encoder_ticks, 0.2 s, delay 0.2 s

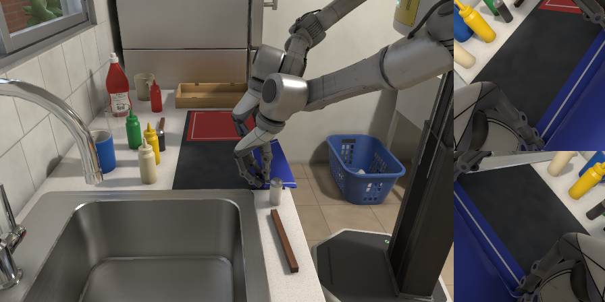R joints 55 -1 -77 76 37 -75 57, 522 210 936, -27 -16 -95, 80 51 -31, 0, tips 17 43 135, 26 56 136, 7 56 137, -11 51 132. L joints 24 77 -63 115 44 -47 50, 480 424 935, -31 4 -95, -94 14 31, 0, tips 17 -41 136, 25 -53 135, 6 -53 136, -11 -52 131. Torso joints 924. Base. Camera 431 1155 1400, 16 -87 -47, -98 -18 0
2679,2035,1176,2917,2465,1196,2694,0,17,43,135,26,56,136,7,56,137,-11,51,132,2322,2928,1333,3353,2550,1517,2619,0,17,-41,136,25,-53,135,6,-53,136,-11,-52,131,924,0,0,2048

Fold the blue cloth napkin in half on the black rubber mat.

2674,2039,1173,2929,2457,1189,2700,19,15,32,134,26,70,136,7,70,135,-11,71,132,2319,2929,1334,3354,2545,1518,2621,18,15,-32,134,26,-69,136,7,-69,135,-11,-69,133,924,0,0,2048
